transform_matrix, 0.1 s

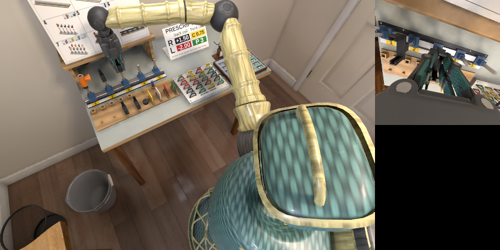R 751 -480 139, 0 0 -100, -72 -70 0, 18. Base. Camera 232 148 817, 14 -49 -86, -97 -26 -1
matrix: 0.697 -0.717 -0.002 0.751 -0.717 -0.697 0.004 -0.480 -0.004 -0.001 -1.000 0.139; gripper: 0.018
base: 0.000 0.000 0.000

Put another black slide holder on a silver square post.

matrix: 0.697 -0.718 0.000 0.751 -0.718 -0.697 0.005 -0.481 -0.004 -0.003 -1.000 0.129; gripper: 0.000
